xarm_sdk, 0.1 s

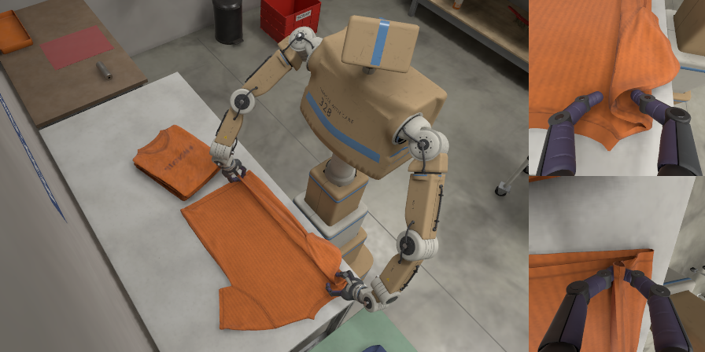R 304 -293 31, -35 0 -94, -94 0 35, 0, tips 0 -5 148, 0 7 145. L 282 304 29, 0 -71 -70, -98 -14 14, 37, tips 0 27 146, 0 -26 147. Base. Camera 888 606 1558, -36 -45 -82, -80 60 3
right.set_servo_cartesian([303.5, -292.7, 31.2, 159.7, 0.3, -89.9])
right.set_gripper_position(0)
right.move_thumb(0.0, -5.0, 147.5)
right.move_index(0.0, 6.8, 144.5)
left.set_servo_cartesian([281.8, 304.3, 28.8, 168.4, -44.2, -73.6])
left.set_gripper_position(248)
left.move_thumb(0.0, 26.9, 145.9)
left.move_index(0.0, -26.5, 146.5)
base.move(0.0, 0.0, 0.0)

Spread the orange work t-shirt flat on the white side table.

right.set_servo_cartesian([303.4, -292.7, 31.2, 159.7, 0.3, -89.9])
right.set_gripper_position(4)
right.move_thumb(0.0, 31.3, 121.4)
right.move_index(0.0, -34.5, 113.3)
left.set_servo_cartesian([282.0, 307.0, 29.3, 168.4, -44.2, -73.6])
left.set_gripper_position(244)
left.move_index(0.0, -26.7, 146.9)
